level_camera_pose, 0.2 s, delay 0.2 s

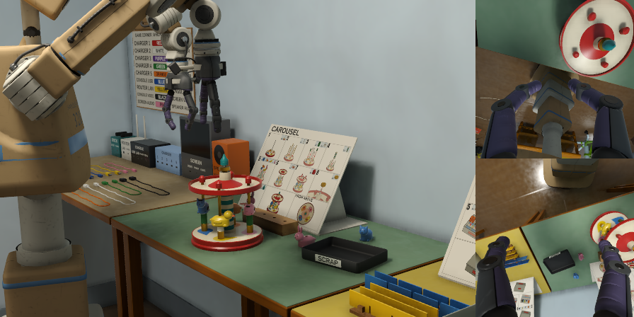R -69 196 1495, 0 100 0, -25 0 97, 126, tips 0 -74 146, 0 74 147. L -169 249 1858, -1 100 0, 79 1 -61, 38, tips 0 28 146, 0 -27 147. Base. Camera 1356, -1 18 98, 100 3 0
R483549624500600500475500597126t500500500i500500500 L458562715499600500579501439038t500500500i500500500 B500500500

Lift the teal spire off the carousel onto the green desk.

L458562715500600500579500439038 B563452498
